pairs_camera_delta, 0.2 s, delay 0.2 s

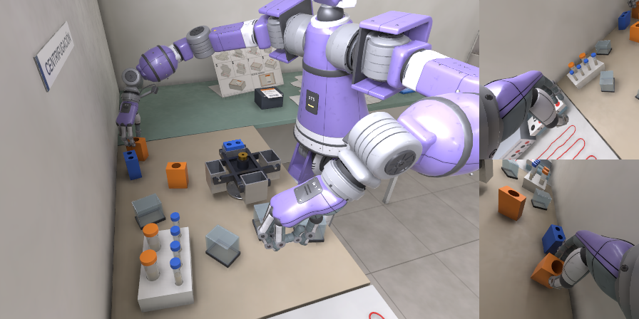R -393 -75 1124, 1 83 56, -16 55 -82, 43, tips 15 17 125, 24 76 126, 7 75 126, -10 40 66. L 86 137 516, 0 83 56, 100 -4 6, 33, tips 15 -22 124, 24 -70 125, 6 -71 125, -10 -41 66. Base. Camera 657, 0 -83 -56

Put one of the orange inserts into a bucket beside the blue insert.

R: position x=+0 y=+1 z=+1 rotation rx=+0.0 ry=+0.0 rz=+0.1 grip=-20 thumb thumb_x=+0 thumb_y=+5 thumb_z=-1 index index_x=+0 index_y=-6 index_z=+0 middle middle_x=+0 middle_y=-6 middle_z=+0 ring ring_x=+0 ring_y=+0 ring_z=+0 | L: position x=+0 y=+0 z=+0 grip=+1 thumb thumb_x=+0 thumb_y=+0 thumb_z=+0 index index_x=+0 index_y=-1 index_z=+0 middle middle_x=+0 middle_y=+0 middle_z=+0 ring ring_x=+0 ring_y=+0 ring_z=+0 | base forward=+0 left=+0 turn_left=+0.0
